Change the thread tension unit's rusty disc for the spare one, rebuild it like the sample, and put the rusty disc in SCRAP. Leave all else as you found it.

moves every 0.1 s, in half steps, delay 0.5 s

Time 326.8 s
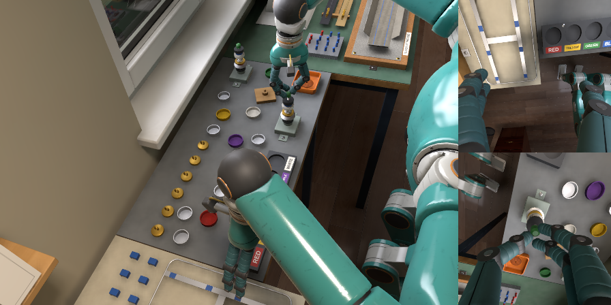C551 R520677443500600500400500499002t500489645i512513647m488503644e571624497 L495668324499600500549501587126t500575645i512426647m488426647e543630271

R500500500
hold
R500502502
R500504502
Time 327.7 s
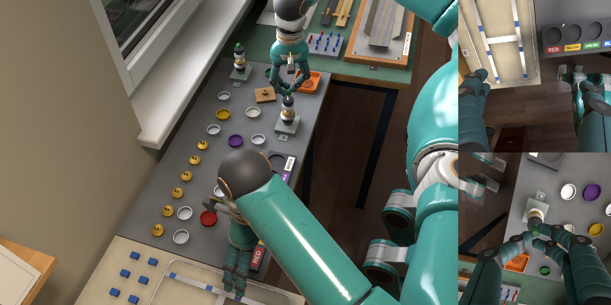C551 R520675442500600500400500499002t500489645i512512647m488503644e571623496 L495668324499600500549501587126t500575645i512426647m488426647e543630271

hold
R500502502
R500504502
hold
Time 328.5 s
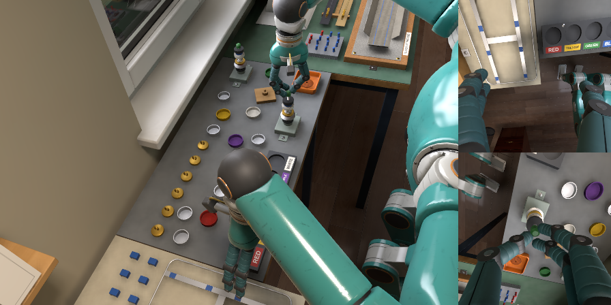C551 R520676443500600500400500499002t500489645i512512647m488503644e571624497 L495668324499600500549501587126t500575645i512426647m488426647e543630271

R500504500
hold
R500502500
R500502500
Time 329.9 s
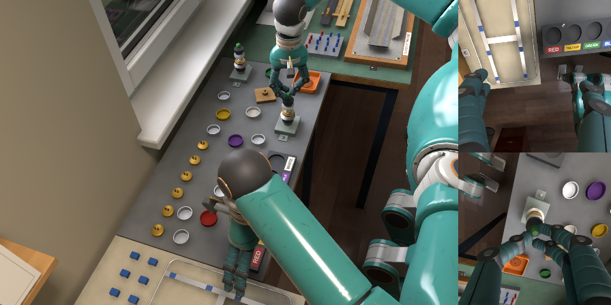C551 R520678443500600500400500499002t500489645i512512647m488503644e571625497 L495668324499600500549501587126t500575645i512426647m488426647e543630271

R500490500t500495500i500503500m500510502
R498482500m500509502
R488480498i500500499
R481484494
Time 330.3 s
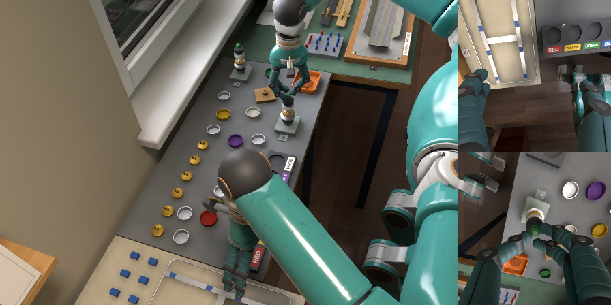C551 R520678443500600500400500499006t500487646i512514647m488505644e571625497 L495668324499600500549501587126t500575645i512426647m488426647e543630271

R479492494
R481500494m500501500
hold
R496502499
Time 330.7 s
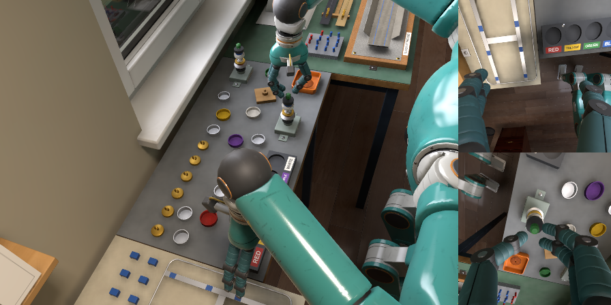C551 R520676443500600500400500499018t500481646i512519647m488515646e571624497 L495668324499600500549501587126t500575645i512426647m488426647e543630271

hold
hold
hold
R500504500
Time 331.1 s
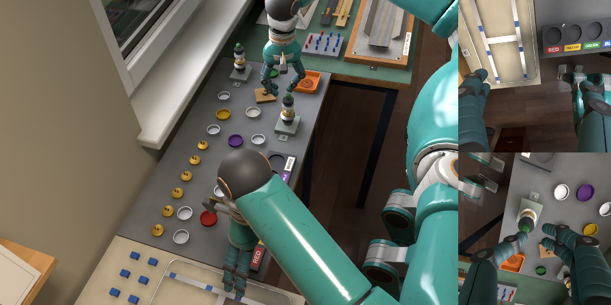C551 R516674442500600500400500499020t500481646i512518646m488517646e568624494 L495668324499600500549501587126t500575645i512426647m488426647e543630271

R500506500
R500508500
R500510500
R500514500
R500516500
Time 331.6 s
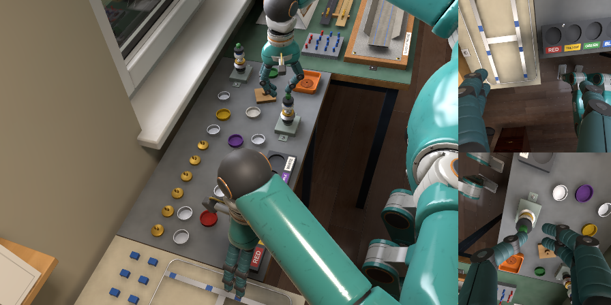C551 R515675442500600500400500499020t500481646i512518646m488518646e568624494 L495668324499600500549501587126t500575645i512426647m488426647e543630271

R498520500t500498501
R498522502
R498526502t500497502
R498528502
R498532502t500496503
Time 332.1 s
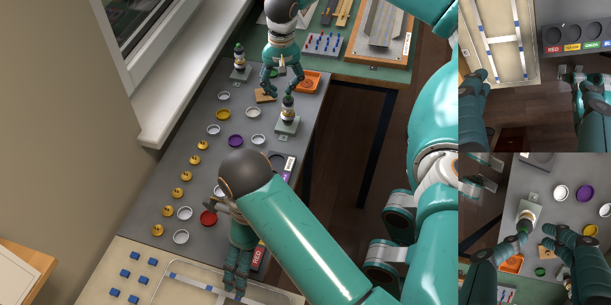C551 R516675442500600500400500499019t500482645i512518646m488518646e568625494 L495668324499600500549501587126t500575645i512426647m488426647e543630271

R498536502
R498502502500500500500t500495503
R496502501
hold
Rt500501500
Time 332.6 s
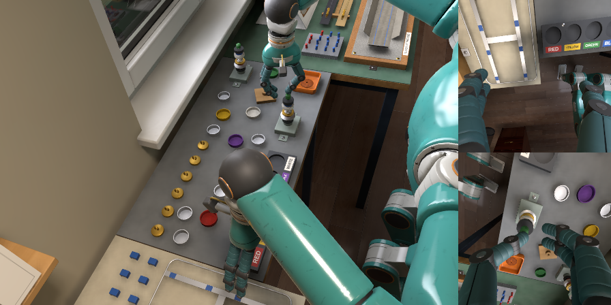C551 R516676441500600500400500499018t500483644i512518646m488518646e568625494 L495668324499600500549501587126t500575645i512426647m488426647e543630271

hold
Rt500501500
R498500500
R500492500
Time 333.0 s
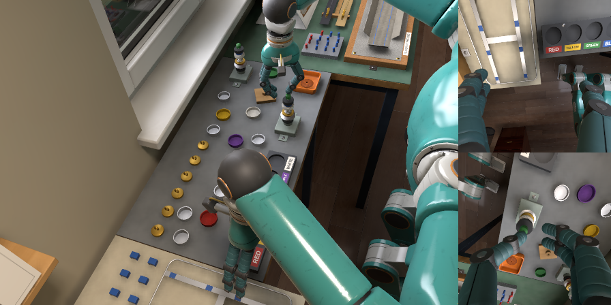C551 R515676442501600500400501499021t500480646i512518646m488518646e568625494 L495668324499600500549501587126t500575645i512426647m488426647e543630271

R502478498t500497499i500504500m500505500
R508454500t500489499i500512500m500513500
R518436500t500482499i500519500m500519500
R537434498
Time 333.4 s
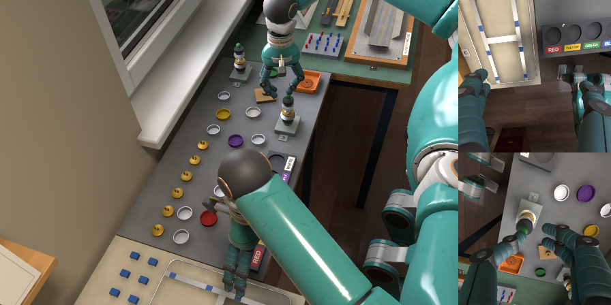C551 R516676442501600500400501499022t500479646i512518646m488518646e568625494 L495668324499600500549501587126t500575645i512426647m488426647e543630271

R552440496
R558448498m500504500e532464515
R554458497500502500500
R541470498
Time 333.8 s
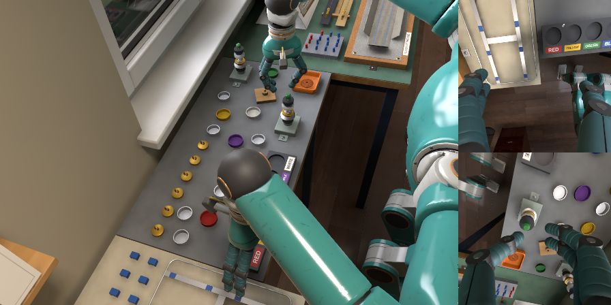C551 R517669442500600500400500499035t500473646i512525647m488525647e568623493 L495668324499600500549501587126t500575645i512426647m488426647e543630271

R527482499
R513490499
hold
hold
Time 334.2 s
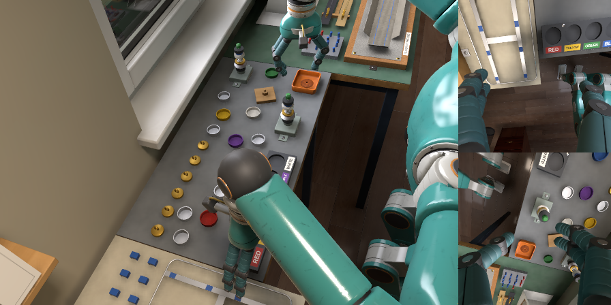C551 R528656441500600500400500499059t500461645i512538646m488537647e574615496 L495668325499600500549501587126t500575645i512426647m488426647e543630271

hold
hold
hold
hold
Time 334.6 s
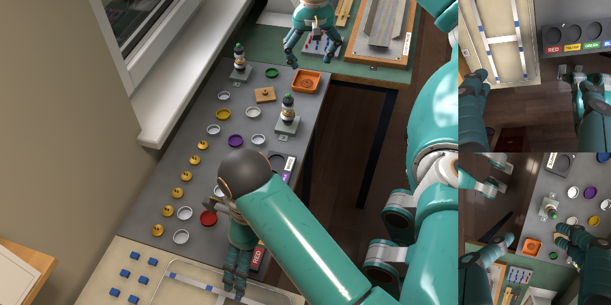C551 R533652441500600500400500499059t500461645i512538646m488538647e577612498 L495668324499600500549501587126t500575645i512426647m488426647e543630271

hold
hold
hold
hold
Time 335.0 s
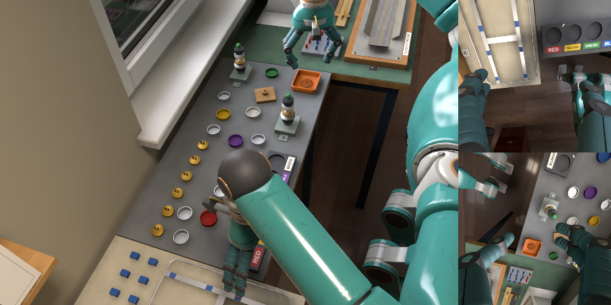C551 R533652441500600500400500499059t500461645i512538646m488538647e577612497 L495668324499600500549501587126t500575645i512426647m488426647e543630271

hold
hold
hold
hold
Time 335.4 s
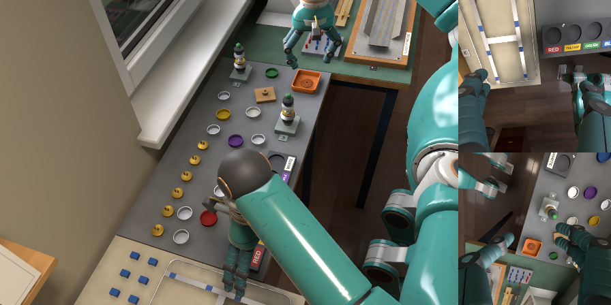C551 R533652441500600500400500500059t500461645i512538646m488538647e577612497 L495668324499600500549501587126t500575645i512426647m488426647e543630271

done
